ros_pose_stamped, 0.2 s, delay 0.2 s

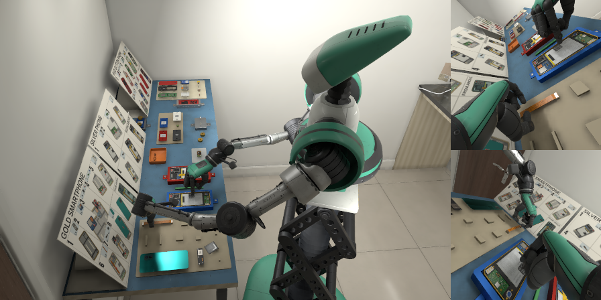R 470 41 903, 17 30 -94, 69 64 33, 0, tips 21 44 80, 17 47 124, 6 44 74, -10 40 66, -22 39 59. L 575 203 878, 0 0 -100, -44 90 0, 8, tips 17 -31 106, 18 -64 108, 6 -44 74, -10 -40 66, -21 -39 59. Base. Camera 88 1031 1941, 19 -76 -62, -97 -26 2
right_pose: {position: {x: 0.4698, y: 0.0413, z: 0.9026}, orientation: {x: 0.387, y: 0.905, z: 0.174, w: 0.020}}
right_gripper: {position: 0.0000}
right_thumb: {thumb_x: 0.0209, thumb_y: 0.0438, thumb_z: 0.0803}
right_index: {index_x: 0.0174, index_y: 0.0466, index_z: 0.1241}
right_middle: {middle_x: 0.0057, middle_y: 0.0437, middle_z: 0.0742}
right_ring: {ring_x: -0.0101, ring_y: 0.0399, ring_z: 0.0665}
right_little: {little_x: -0.0221, little_y: 0.0390, little_z: 0.0594}
left_pose: {position: {x: 0.5749, y: 0.2030, z: 0.8777}, orientation: {x: -0.223, y: 0.975, z: 0.002, w: 0.001}}
left_gripper: {position: 0.0081}
left_thumb: {thumb_x: 0.0172, thumb_y: -0.0305, thumb_z: 0.1064}
left_index: {index_x: 0.0179, index_y: -0.0636, index_z: 0.1077}
left_middle: {middle_x: 0.0063, middle_y: -0.0436, middle_z: 0.0744}
left_ring: {ring_x: -0.0098, ring_y: -0.0401, ring_z: 0.0662}
left_little: {little_x: -0.0211, little_y: -0.0388, little_z: 0.0592}
base: {forward: 0.0000, left: 0.0000, turn_left: 0.000}

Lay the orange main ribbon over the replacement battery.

right_pose: {position: {x: 0.4630, y: 0.0229, z: 0.9060}, orientation: {x: 0.386, y: 0.905, z: 0.179, w: 0.027}}
right_thumb: {thumb_x: 0.0209, thumb_y: 0.0439, thumb_z: 0.0799}
right_index: {index_x: 0.0170, index_y: 0.0476, index_z: 0.1248}
right_middle: {middle_x: 0.0057, middle_y: 0.0437, middle_z: 0.0741}
right_ring: {ring_x: -0.0101, ring_y: 0.0399, ring_z: 0.0666}
right_little: {little_x: -0.0221, little_y: 0.0390, little_z: 0.0593}
left_pose: {position: {x: 0.5767, y: 0.2022, z: 0.8679}, orientation: {x: -0.223, y: 0.975, z: -0.002, w: 0.000}}
left_gripper: {position: 0.0050}
left_thumb: {thumb_x: 0.0172, thumb_y: -0.0325, thumb_z: 0.1059}
left_index: {index_x: 0.0179, index_y: -0.0611, index_z: 0.1072}
left_middle: {middle_x: 0.0054, middle_y: -0.0436, middle_z: 0.0745}
left_ring: {ring_x: -0.0093, ring_y: -0.0402, ring_z: 0.0659}
left_little: {little_x: -0.0209, little_y: -0.0388, little_z: 0.0591}
base: {forward: 0.0000, left: -0.0001, turn_left: 0.000}
